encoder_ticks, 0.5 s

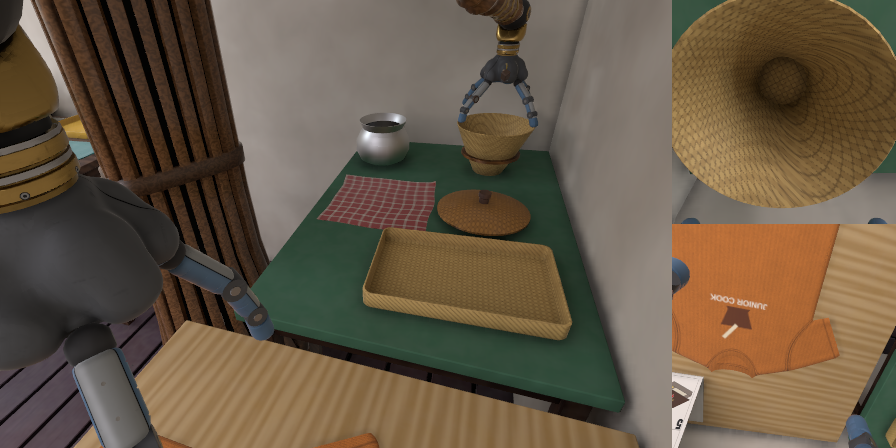R joints 44 77 -104 87 77 -76 -44, 728 -253 303, 0 0 -100, 0 100 0, 195, tips 0 -110 179, 146 0 157, 0 109 179, -146 0 157. L joints 33 59 92 67 -62 -77 -26, 320 880 186, -1 0 -100, -20 -98 0, 195, tips 0 137 159, 138 0 162, 0 -138 162, -138 0 162. Torso joints 656. Base. Camera 975 -224 565, -69 49 -54, 60 80 -6
2551,2919,864,3040,2922,1188,1551,195,0,-110,179,146,0,157,0,109,179,-146,0,157,2425,2723,3099,2814,1341,1174,1753,195,0,137,159,138,0,162,0,-138,162,-138,0,162,656,0,0,2048

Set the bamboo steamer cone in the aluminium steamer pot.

2551,2920,864,3040,2922,1188,1551,195,0,-110,179,146,0,157,0,109,179,-146,0,157,2450,2698,3106,2749,1349,1221,1777,195,0,137,159,138,0,162,0,-139,162,-139,0,162,655,0,0,2048
